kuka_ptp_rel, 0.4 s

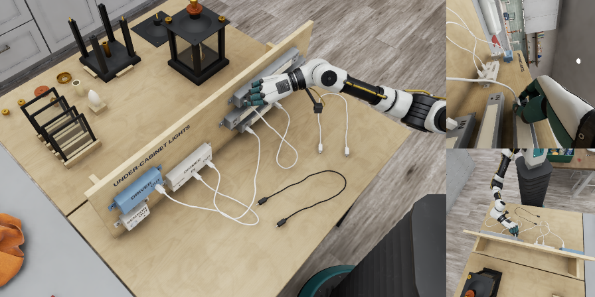R joints 16 45 95 82 -41 -78, 595 -383 209, 78 -6 -62, 40 82 41, 0, tips 20 38 123, 16 58 126, 7 45 63, -10 43 56, -22 42 51. Torso joints 428. Base. Camera 496 376 1058, 13 -55 -82, -97 -23 0

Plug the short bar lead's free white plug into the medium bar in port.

PTP_REL {A1 0.36, A2 0.11, A3 -0.66, A4 0.65, A5 -0.17, A6 -0.67}
GRIP(0.2)
SET_base({forward 0.3, left -0.1, turn_left 0.02})
